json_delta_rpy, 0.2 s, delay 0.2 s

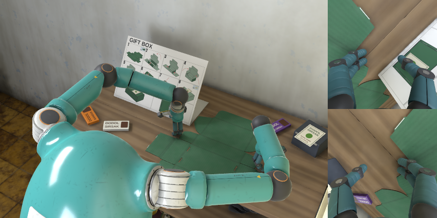R 603 -393 790, 24 -24 -94, -67 66 -33, 69, tips 0 -44 146, 12 42 146, -12 42 146. L 598 54 791, 25 24 -94, 66 67 34, 70, tips 0 44 146, 12 -43 146, -12 -43 147. Base. Camera -581 -607 2032, 65 39 -65, 52 -86 0

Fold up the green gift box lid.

{"right": {"position": {"x": -2.5, "y": 3.3, "z": 0.3}, "rotation": {"roll": -0.2, "pitch": -0.2, "yaw": 0.0}, "grip": 0.57, "middle": {"middle_x": 0.0, "middle_y": 1.7, "middle_z": 0.3}}, "left": {"position": {"x": -3.4, "y": -3.8, "z": -0.3}, "rotation": {"roll": -0.1, "pitch": 0.0, "yaw": 0.5}, "grip": 0.58}}
